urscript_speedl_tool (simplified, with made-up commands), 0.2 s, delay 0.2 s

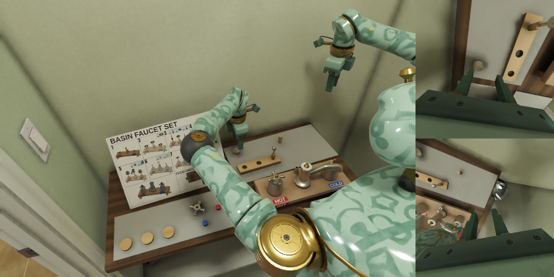R 389 535 771, 1 100 0, 65 -1 76, 32. L 48 736 720, 0 100 -1, 26 -1 -97, 49. Base. Camera 1675, -7 70 71, 99 10 0

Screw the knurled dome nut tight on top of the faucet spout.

right: speedl(in_tool([0.000, 0.000, 0.000, 0.00, 0.00, 0.00]), a=5)
right: rq_move(182)
left: speedl(in_tool([-0.002, -0.009, 0.028, 0.01, -0.02, -0.03]), a=5)
left: rq_move(142)
set_base([0.000, 0.000, 0.00])
